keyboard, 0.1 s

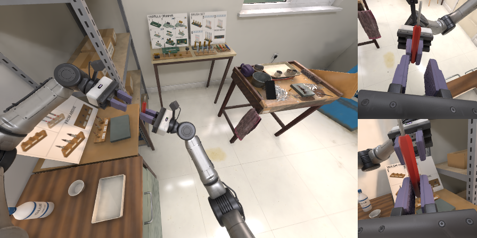R -134 368 287, -92 -30 25, 26 0 97, 13. L -190 313 296, 87 43 -23, -28 5 -96, 28. Base. Camera 1433, 0 81 59, 100 0 0

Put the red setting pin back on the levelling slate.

R> x12 L> d5 r5 k1 l2
